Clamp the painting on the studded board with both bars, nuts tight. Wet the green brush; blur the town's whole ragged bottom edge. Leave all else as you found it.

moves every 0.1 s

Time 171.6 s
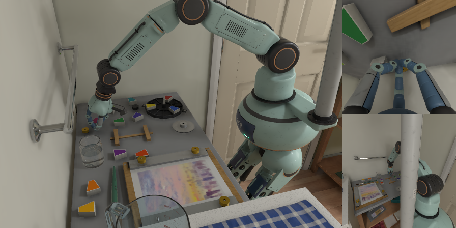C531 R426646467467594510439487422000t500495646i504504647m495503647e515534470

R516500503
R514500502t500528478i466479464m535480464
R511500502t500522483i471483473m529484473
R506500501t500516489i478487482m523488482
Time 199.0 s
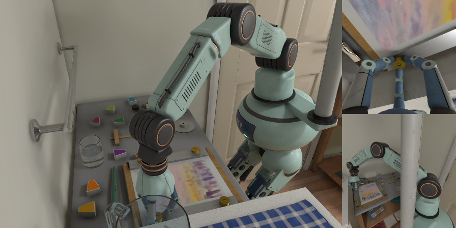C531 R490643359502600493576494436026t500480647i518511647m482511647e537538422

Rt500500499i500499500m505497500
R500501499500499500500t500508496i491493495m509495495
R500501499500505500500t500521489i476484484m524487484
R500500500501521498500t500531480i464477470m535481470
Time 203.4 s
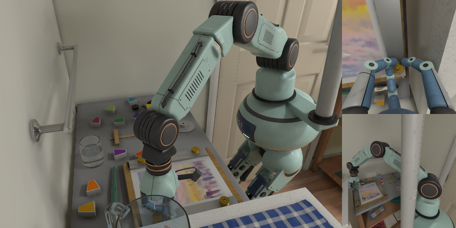C531 R492643359503600491465492407018t500485645i512509645m488483636e538537422

R489499500499488502500t500487501i511506502m489517507
R495501500499486502500t500488500i510504501m490522509
R499500499499482502500t500488500i508503501m489521509
R501500500499478502500t500495501i504501500m493515505
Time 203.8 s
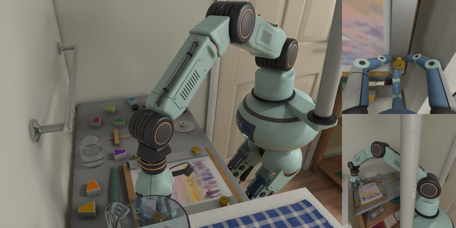C531 R490643359503599490488490401038t500470645i524514646m477505645e537537423

R500500500499473503500t500500501i501500500m497510502
R499500500499470504500t500503502m500506501
R500500500500468504500t500502501
R501500500500468503500
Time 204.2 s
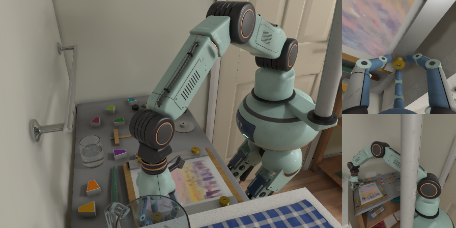C531 R490643359502600490528490405039t500472647i524514646m476513647e537537423

R500500500499470503500m500501500
R499500500499473503500
R500500500499478502500
R500500500500484502500
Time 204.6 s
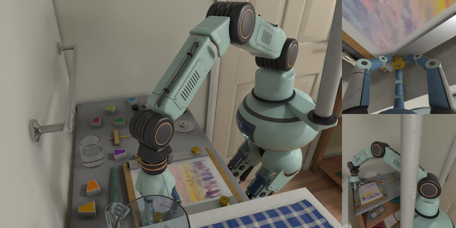C531 R490643359503599490566491425039t500472647i524514646m476514647e537537423

R500500500500492501500
hold
hold
Rt500505500i496498500m504498500
hold
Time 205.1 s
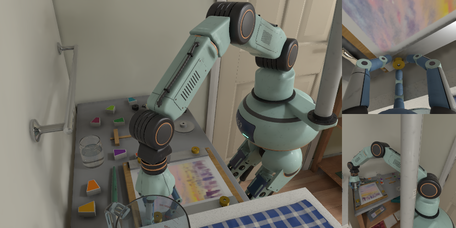C531 R490643359502600490569491428039t500473647i524514646m476514647e537537423

R500500500500501500500t500505500i496498500m504498500
Rt500500499i496498500m504497500
R500500500500501500500t500499499i496498500m504497500
R500500500500504499500i496497500m504497500
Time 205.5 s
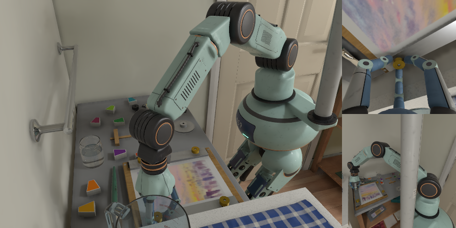C531 R490643359502600490568491428030t500475647i519511646m481511647e537537423

R500499500500520498500i496497500m505498500
R500500500501537496500i496497500m501500499
R500500500502545495500t500507497i490495495m510494494
R499500500502544495500t500519492i477488485m523486485
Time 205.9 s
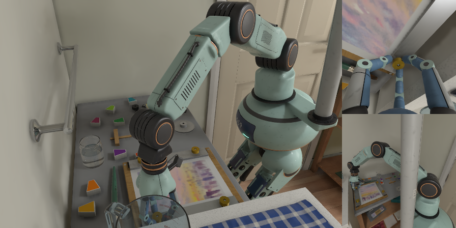C531 R490643359503600491528490404025t500476646i517507647m484511646e537537423

R499500500501528497500t500528485i465483472m534478472
R499499501500510499500t500527484i462484468m535476468
Ri461487469m532474469
Rt500525485i461489469m531473469
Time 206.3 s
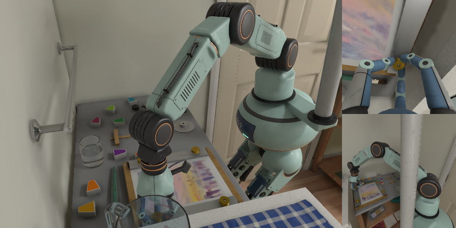C531 R490643359503600491503491400019t500482644i517501645m489514645e537538423

Rm531472469
Ri460490469m530472469
hold
R499497500
Ri460491469m530471468
hold
Ri459492469m530470469
hold
R499497500500507500500
R499497500500518499500
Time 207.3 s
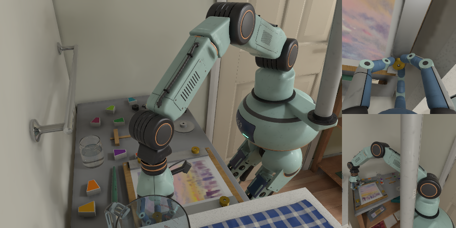C531 R490643359503600491499491400019t500481644i517501645m489513645e537538423

R499497500500519498500i458494469m529469468
R500497500500511499500
Rt501525485i456496469m526466468
hold
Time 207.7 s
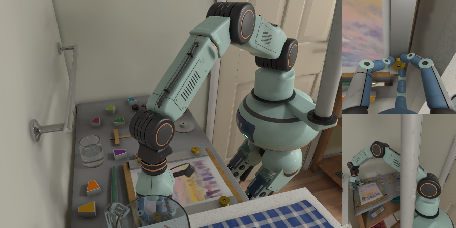C531 R490643359502600491482491402020t500481644i517501645m491515645e537537423

R499497500t501525485i457496469m526465468
R499497500500506499500
R499497500500515498500t501526484m525464468
R499497501500515499500
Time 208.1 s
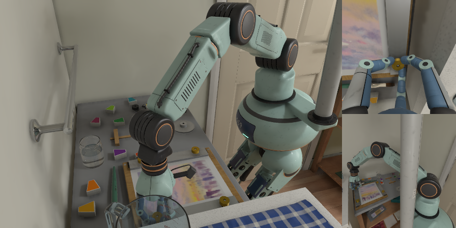C531 R490643359503600491476492403018t500481644i514504645m491514645e537538422

R498497502500508500500t501526485i462494472m525463468
hold
Rt501526484i463495472m525462467
hold
Rt501514493i478497488m518478484
Rt500500501i499500500m501500500
